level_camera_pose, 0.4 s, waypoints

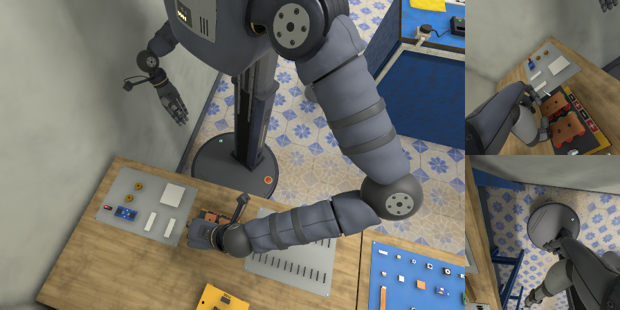R -200 776 526, 61 37 -70, -21 93 31, 96, tips 15 -12 123, 21 106 124, 4 106 125, -13 107 122, -28 104 102. L -86 771 115, 0 100 0, 95 0 -30, 14, tips 17 -26 106, 17 -67 108, 6 -44 68, -10 -41 61, -21 -40 55. Base. Camera 847, -1 90 44, 100 1 0
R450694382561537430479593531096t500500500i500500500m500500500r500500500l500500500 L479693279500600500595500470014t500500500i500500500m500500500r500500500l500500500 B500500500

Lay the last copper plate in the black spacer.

L478695279499600500595501468000t501497499i500504499r500500501
